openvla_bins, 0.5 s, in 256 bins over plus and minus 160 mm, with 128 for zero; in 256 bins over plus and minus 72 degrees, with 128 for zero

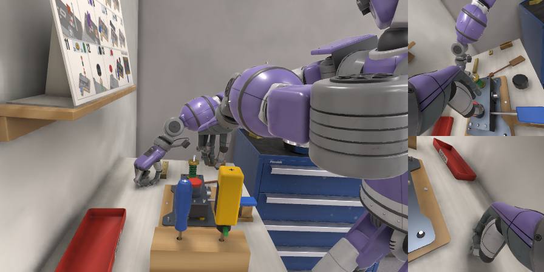R -193 173 859, -8 96 26, -75 11 -65, 2, tips 17 33 106, 19 57 107, 6 43 69, -10 41 62. L 25 69 671, -8 96 26, 53 26 -80, 20, tips 15 -29 125, 24 -64 126, 6 -64 125, -10 -40 66. Base. Camera 403, 9 -96 -26

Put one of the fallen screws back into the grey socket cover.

128 127 131 127 142 132 1 128 130 128 128 127 128 128 128 128 128 128 128 128 128 128 128 128 128 52 128 128 128 128 128 128 128 128 128 128 128 128 128 128 128
